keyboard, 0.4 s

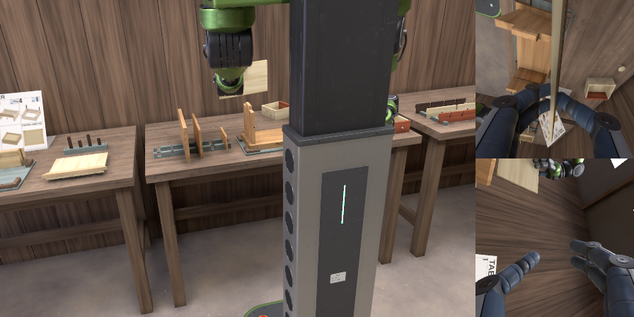R 446 413 1685, -72 -56 40, 19 -72 -66, 38, tips 0 -28 145, 12 27 147, -12 27 147. L 4 331 1740, 41 91 10, -38 6 92, 0, tips 0 8 144, 12 -8 146, -12 -8 146. Base. Camera 1489, -2 41 91, 100 5 0

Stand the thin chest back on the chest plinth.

L> d85 f6 w3 e7 j1
